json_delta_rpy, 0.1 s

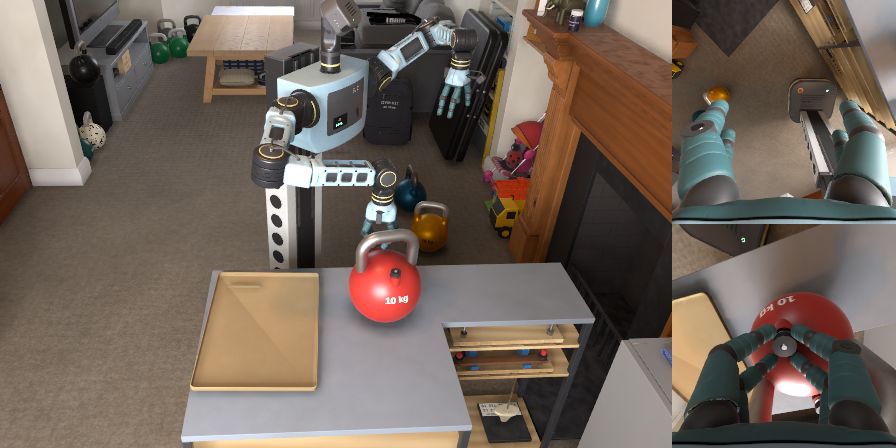R 428 -256 202, 0 0 -100, 91 41 0, 14, tips 19 -15 131, 19 15 131, -19 15 131, -19 -15 131. L 367 272 426, 0 0 -100, 0 -100 0, 112, tips 19 66 131, 19 -66 131, -19 -66 131, -19 66 131. Base. Camera 1112 -1416 1158, -49 67 -56, 80 60 2

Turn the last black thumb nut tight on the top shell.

{"right": {"position": {"x": 0.2, "y": 0.4, "z": -1.3}, "rotation": {"roll": 0.0, "pitch": 0.0, "yaw": -0.4}, "grip": 0.06, "thumb": {"thumb_x": 0.0, "thumb_y": 2.0, "thumb_z": 0.0}, "index": {"index_x": 0.0, "index_y": -1.9, "index_z": 0.0}, "middle": {"middle_x": 0.0, "middle_y": -1.9, "middle_z": 0.0}, "ring": {"ring_x": 0.0, "ring_y": 2.0, "ring_z": 0.0}}}
